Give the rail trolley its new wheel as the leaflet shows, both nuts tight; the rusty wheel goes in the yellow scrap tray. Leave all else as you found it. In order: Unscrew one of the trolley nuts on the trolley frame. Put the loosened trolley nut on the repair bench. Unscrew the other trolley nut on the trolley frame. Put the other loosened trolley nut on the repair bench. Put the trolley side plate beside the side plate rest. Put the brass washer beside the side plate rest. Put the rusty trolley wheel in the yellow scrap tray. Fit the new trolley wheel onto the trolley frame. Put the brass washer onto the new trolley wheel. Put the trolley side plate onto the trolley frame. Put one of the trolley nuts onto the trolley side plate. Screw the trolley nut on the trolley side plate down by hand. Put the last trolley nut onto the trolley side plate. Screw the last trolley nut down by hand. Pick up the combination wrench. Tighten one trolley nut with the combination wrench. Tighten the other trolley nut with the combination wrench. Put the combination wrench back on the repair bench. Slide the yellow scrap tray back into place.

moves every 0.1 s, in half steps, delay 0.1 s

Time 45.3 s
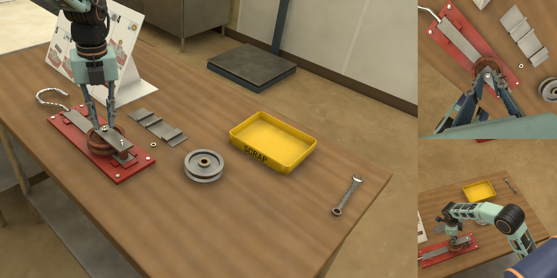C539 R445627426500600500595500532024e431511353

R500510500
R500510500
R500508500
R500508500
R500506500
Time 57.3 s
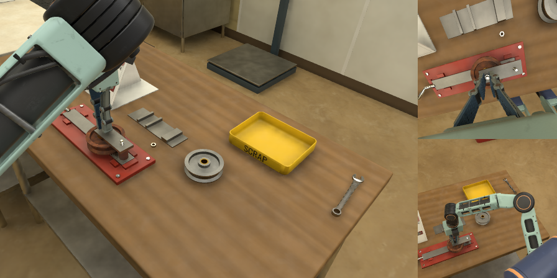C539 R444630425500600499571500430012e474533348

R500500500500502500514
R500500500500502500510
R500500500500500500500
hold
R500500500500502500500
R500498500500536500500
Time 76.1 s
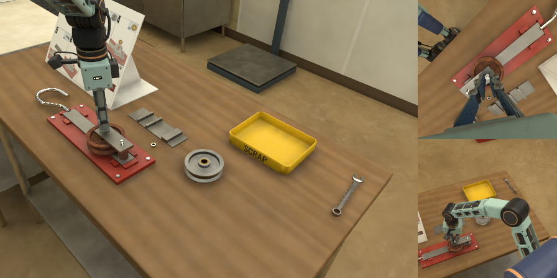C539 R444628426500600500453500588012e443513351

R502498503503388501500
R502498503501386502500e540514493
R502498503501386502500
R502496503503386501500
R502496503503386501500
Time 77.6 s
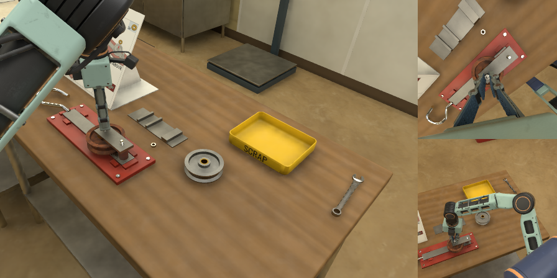C539 R445628426500600499532499405012e469527347

R501498502
hold
hold
R501496502
R502490503
R513482514
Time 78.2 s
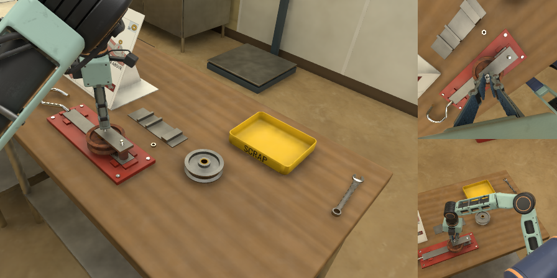C539 R445626426500600500532500405012e468527347

R528476528
R542484545
R552502558
R551520556
R542536545
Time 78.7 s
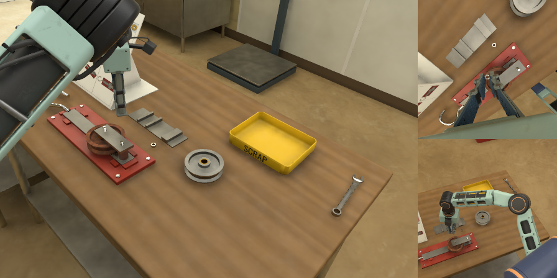C539 R456624438499600499532499405012e469534354

R530550531e511544526
R518564519
R508566509
R501560502
R499548498
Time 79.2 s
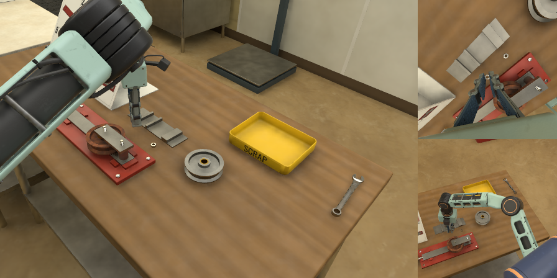C539 R461640443500600500532500405012e472545360

R500530500
R500516500
R500508500
R500504500
hold
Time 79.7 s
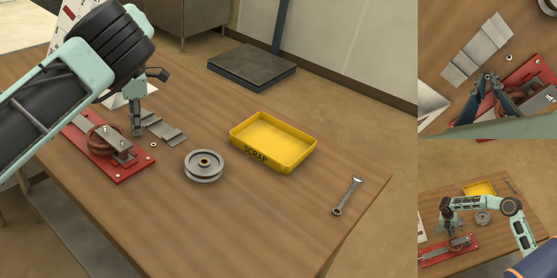C539 R461645443500600500532500405012e472547361

hold
R500500500500500500514
R500500500500500500512
hold
hold
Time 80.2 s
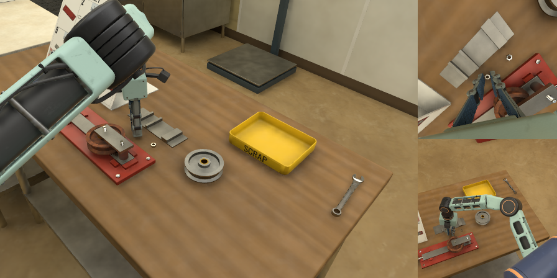C539 R461645443500600500532500405024e472547361

hold
R500484500
R500460500
R499438498502498499500
R499424494502496496540e496462477
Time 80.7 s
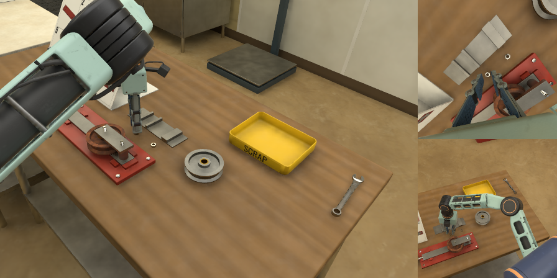C539 R461637443500600501532501405024e471542359

R496426489507494492540
R493440483512490488540
R490456476518486483540
R488470468523482475540
R483484463525478467540
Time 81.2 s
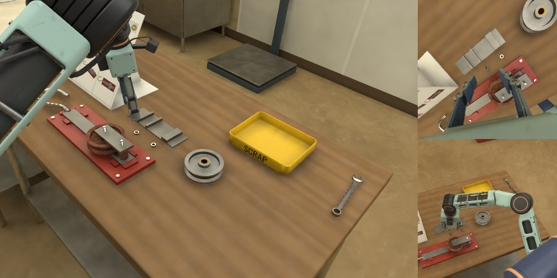C539 R459623437514598515543508410078e467525346

R480494458527474463540
R481498455526474462540e432428451
R481500451523476459532e424440465
R479500452522478457500e426454480
R480500454522480457500e442472496
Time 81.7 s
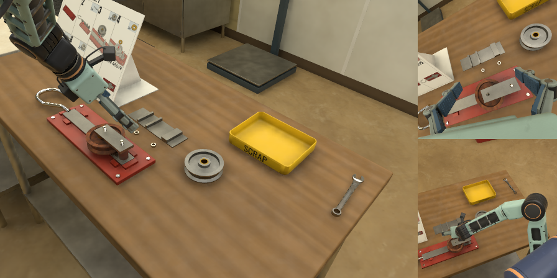C539 R454622425542579543566506425138e449507335

R484504465518484467500
R490512483510490481500
R497516495
R500512500
R500506500
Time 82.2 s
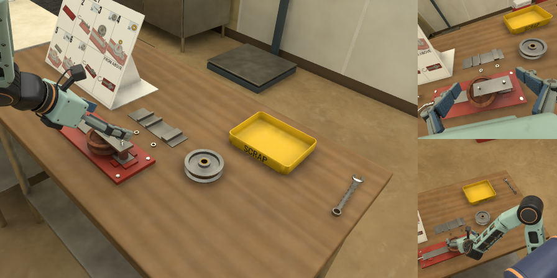C539 R452624419551568553573500431138e446507338

hold
hold
R502518499
R501534497
R501540497
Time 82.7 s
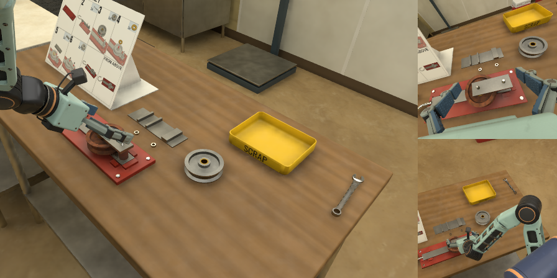C539 R452628419551568553572500431138e448510342

R501536497
R499524498
R500514500
hold
hold
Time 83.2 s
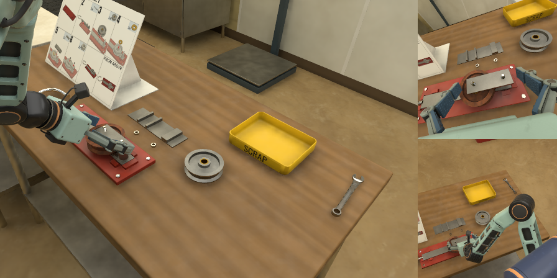C539 R452634419551568553572500431138e451514347

R500498500500500500460
R500500500500500500460
R500500500500500500460
R500500500500500500460
R500500500500500500460
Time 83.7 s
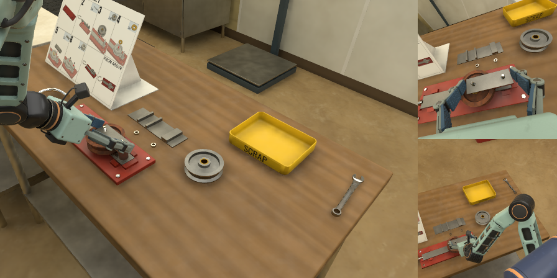C539 R452634419551568553572500431114e451514347

R500500500500500500490
R500500500500500500490
R500500500500500500490
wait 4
R500496500
R500492500
R500484500
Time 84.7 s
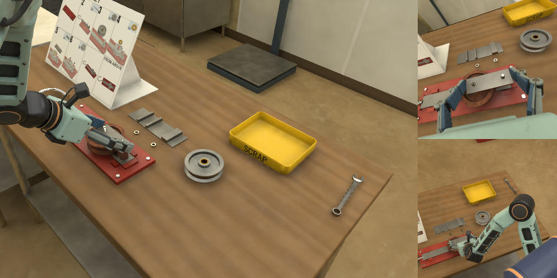C539 R452634419551568553572500431114e451514347

R500478500
R500472500
R502470503
R514472531
R526480564e515512510
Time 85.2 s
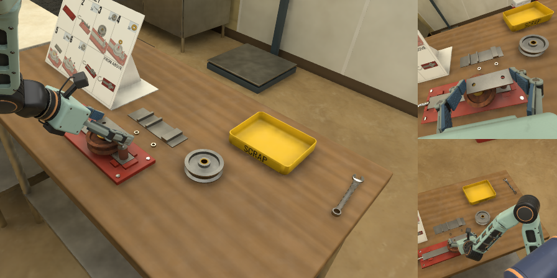C539 R452627420551568553572500431114e447509341

R536490586e528528528
R540496592502500499500e527536535
R538498593e522538538
R537500592e520540539
R534510582e520542539
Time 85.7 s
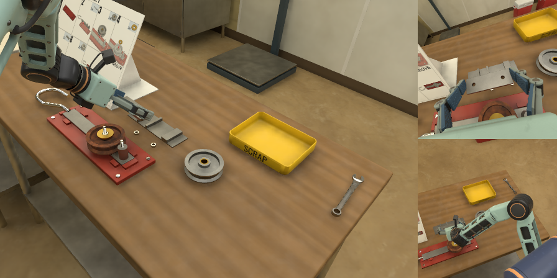C539 R462625444551568553572499431114e453517349

R528522567
R519540545
R510556529
R505562513
R499558503
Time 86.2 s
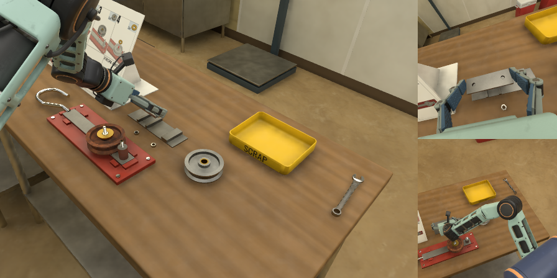C539 R468636458551568553572499431114e457529360

R499538498e514528515
R499522498e511518507
R499512498
hold
R499504498
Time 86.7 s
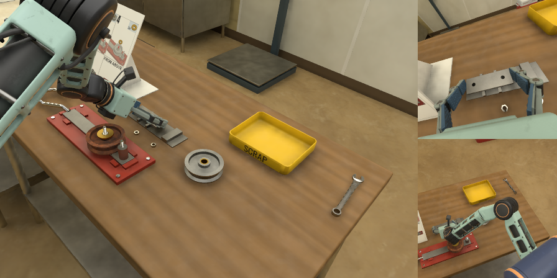C539 R469644458551567554572500431114e460536364

R499504498
hold
hold
R500500500500500500500
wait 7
R500500500500500500514
R500500500500500500513
hold
hold
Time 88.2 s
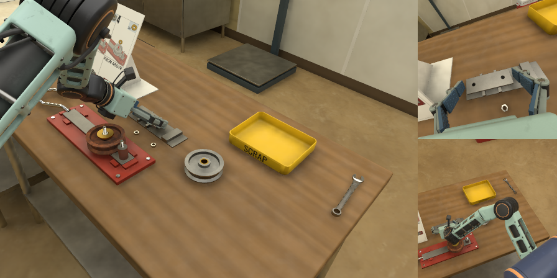C539 R469644458551567554572500431127e460536364

R500496500
R500476500
R498454497
R494434494
R490426487500500500460
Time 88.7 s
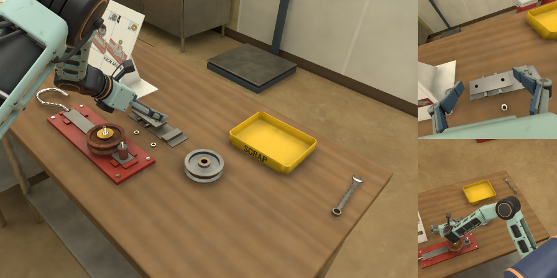C539 R468635458551567554573500431127e458529360

R481434472498500501460e484450461
R470450457498500501460
R460470443499500498460
R448486431499500498460
R442496420500502500468
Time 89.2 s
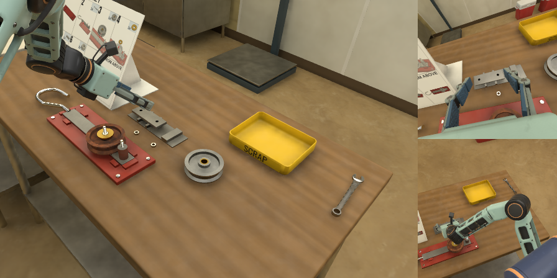C539 R460623447551567554573500431081e453518351

R439500415e472468472
R439500415e472472475
R445504421e470476480
R465514451
R484522481
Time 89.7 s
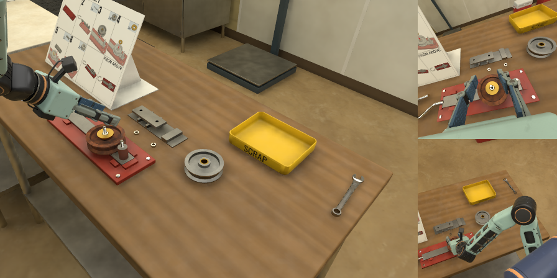C539 R444623424551567554572501431056e444509344

R495520496
R499512498
hold
hold
hold
R500516500500500500494
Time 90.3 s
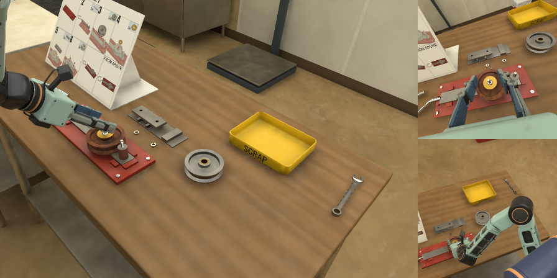C539 R443626424551567553572500431056e445511346

R500530500
R501532502
R500524500
R500516500
R500510500
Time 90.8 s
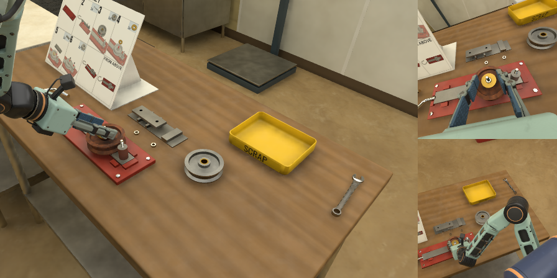C539 R443633424551567553572500431050e447516352

hold
hold
R500500500500500500460
R500500500500500500460
R500500500500500500460
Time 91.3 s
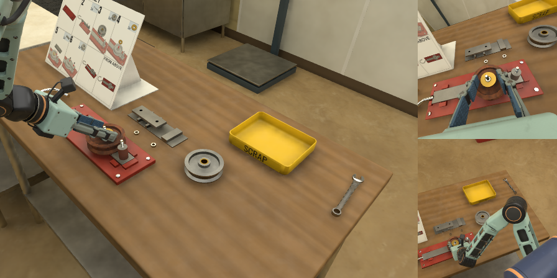C539 R444634424551567553572500431048e447516352

R500500500500500500460
R500500500500500500490
R500500500500500500490
R500500500500500500490
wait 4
R500494500
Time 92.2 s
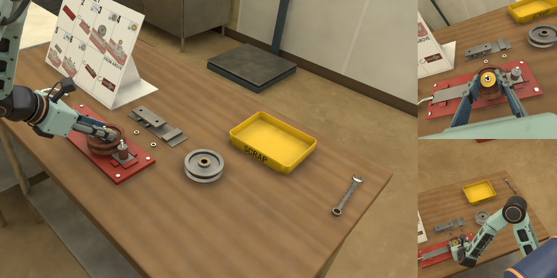C539 R444634424551567553572500431040e447516352

R500486500
R502478499
R502472499
R503462501
R511456503e493472460
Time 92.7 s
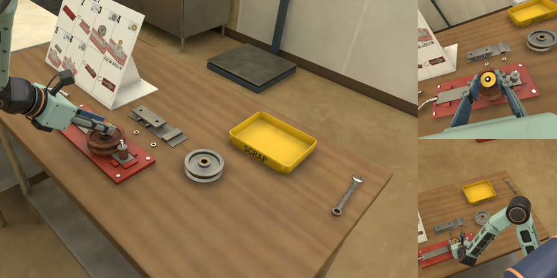C539 R444627424551567553572500431040e444511346

R544468516
R580488530
R597498536
R599500535
R598500533e542516492
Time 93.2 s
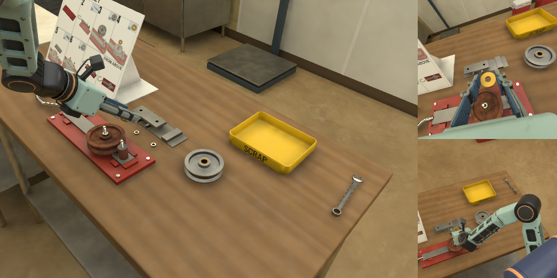C539 R464623431551568553572500430040e450510340

R596504534e544522495
R582516529e541526504
R564528523502498499500
R544546516
R527560510
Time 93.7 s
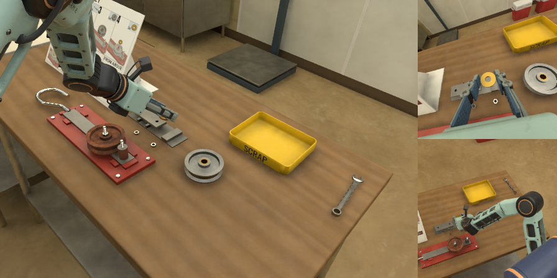C539 R483627438551568553572500431040e460516341

R510564506
R503558501
R497540499
R497524499
R499512498
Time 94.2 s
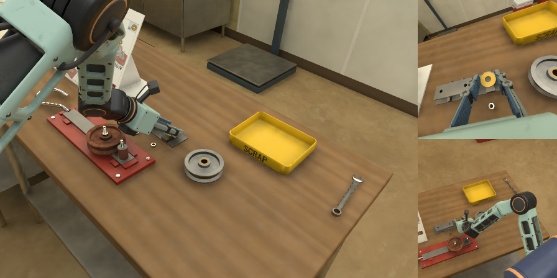C539 R486642439551567554573500431040e468527349

R500506500
R500504500
hold
hold
R500500500
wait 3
R500500500500500500514
R500500500500500500511
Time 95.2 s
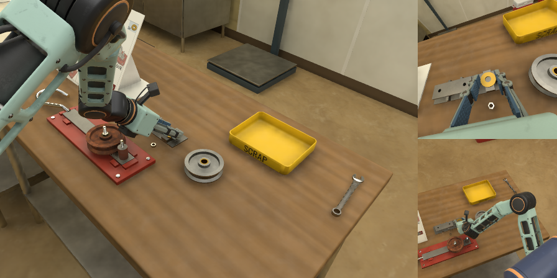C539 R486643439551567554573500431040e468528349

hold
hold
R500492500
R500472500
R497450499
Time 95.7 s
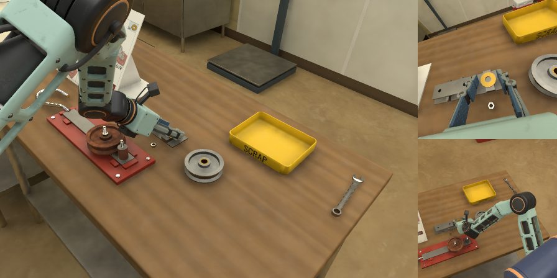C539 R486641439551567554573500431051e467526348

R491432496498504501500
R480428493498508501540
R461440488498514501540
R442460480498522501540
R423480475499530498540e457492525
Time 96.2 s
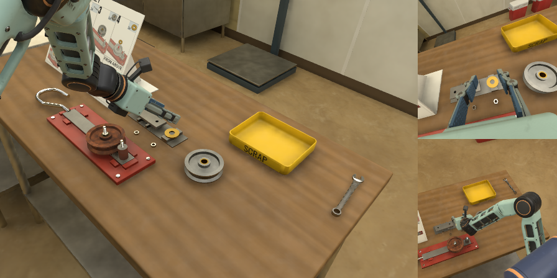C539 R481626437553568550568501427060e457515343

R409494472499534498540e460506542
R402500467499538498531e455514554
R399500466501538497500
R399502466500538496500
R416508470500534496500
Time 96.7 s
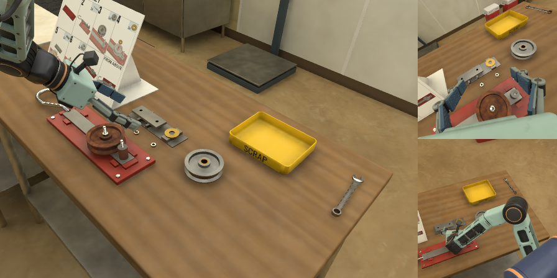C539 R454622428568567530540500408117e441517357

R451520483499520498500
R483524494
R499518498500502500500
R500510500
hold
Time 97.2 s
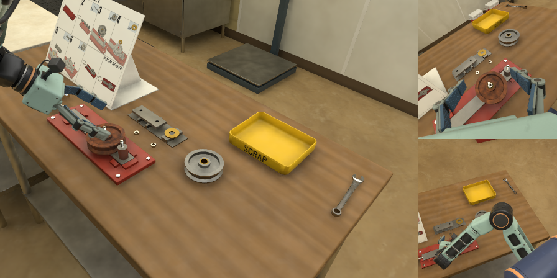C539 R445626425572566521527500404117e437521363

hold
hold
R500512500
R500526500
R498542501e505528525
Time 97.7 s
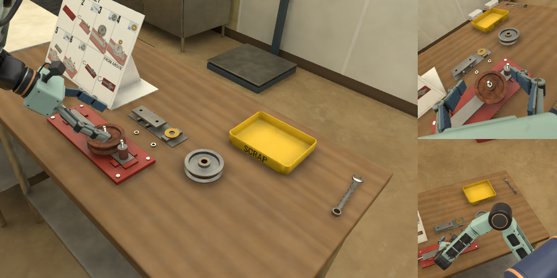C539 R445630425572566521527500404117e437523365

R498552501e506536531
R498548501
R498536501
R499522498
R500512500
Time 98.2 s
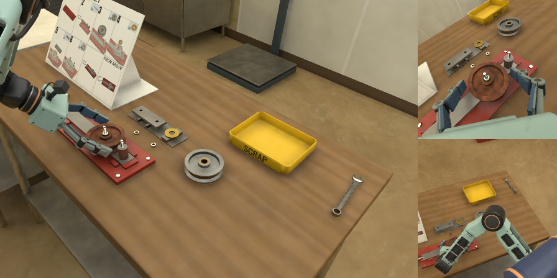C539 R444640425573566520527500404117e438530371

R500504500
hold
R500500500500500500460
R500500500500500500460
R500500500500500500460
R500500500500500500460
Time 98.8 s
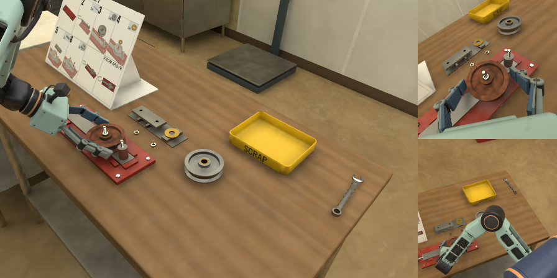C539 R444641425573566521527500404105e438531371

R500500500500500500460
R500500500500500500490
R500500500500500500490
R500500500500500500490
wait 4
R500492500
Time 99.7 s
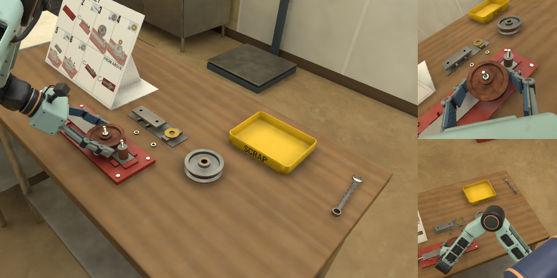C539 R444641425573566521527500404098e438531371

R500482500
R500464500
R500454500
R499448498
R500448500
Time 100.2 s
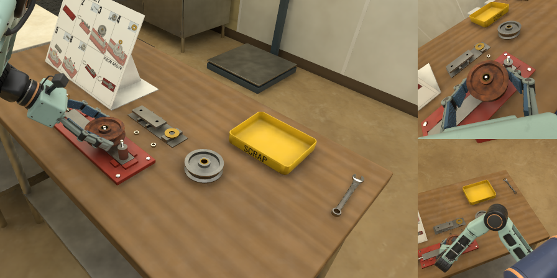C539 R444633425572566521528500404098e437525366

R503444501e505474472
R513444502e510474469
R550462506502498499500e520476467
R587484510
R606496510499498498500
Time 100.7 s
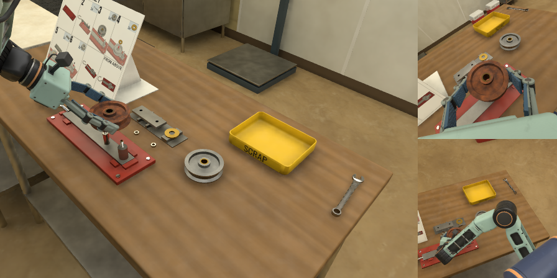C539 R455623427572566521528500404098e442518358

R604496511
R602494512502498499500
R604494511502496499500
R607494512
R605494513502498499500e542510480
